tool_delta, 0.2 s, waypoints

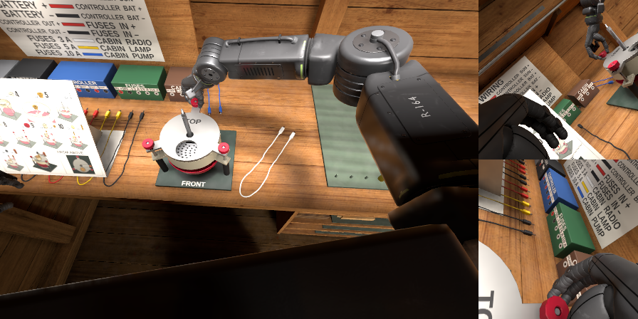R -130 462 465, 1 100 -1, -74 2 67, 22, tips 12 24 104, 20 58 105, 6 59 105, -8 34 54, -18 33 48. L -477 414 153, 16 91 39, -33 42 -84, 32, tips 13 -17 105, 20 -62 105, 5 -61 105, -8 -34 56, -18 -33 50. Base. Camera 1445, 0 87 50, 100 0 0

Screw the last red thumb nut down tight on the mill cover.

R499501499498501569485t504523491i498488497m499487496r500500498l500500498 L500499500500500500499t500500500i500499500l500500500 B500500500
